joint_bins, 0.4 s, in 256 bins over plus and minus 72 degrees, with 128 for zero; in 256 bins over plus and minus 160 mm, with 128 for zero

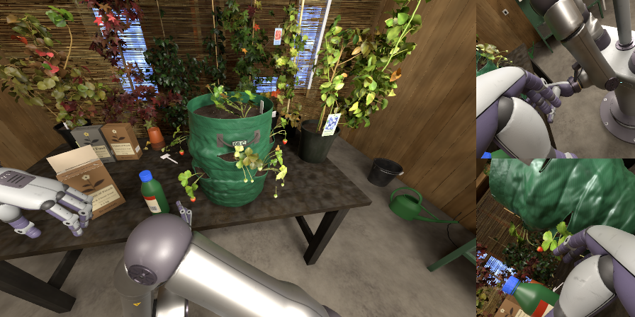R joints -56 65 119 65 -103 78, 459 57 167, 89 43 14, 43 -90 3, 106, tips 17 -12 136, 28 115 137, 6 116 138, -18 116 134. L joints -9 18 68 15 103 -90, 396 243 322, -5 6 -100, 25 97 4, 70, tips 17 -8 137, 26 -94 138, 6 -95 138, -16 -95 134. Camera 50 -36 660, 74 -33 -59, -41 -91 0

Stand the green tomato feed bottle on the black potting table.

done
